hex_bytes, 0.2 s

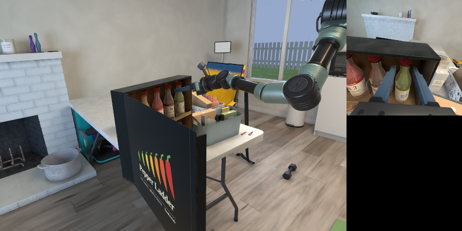R 23 213 996, -75 26 61, 63 0 77, 42. Camera 1271, -1 33 95, 100 5 0

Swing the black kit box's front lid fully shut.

79F7FF6A180080080079A
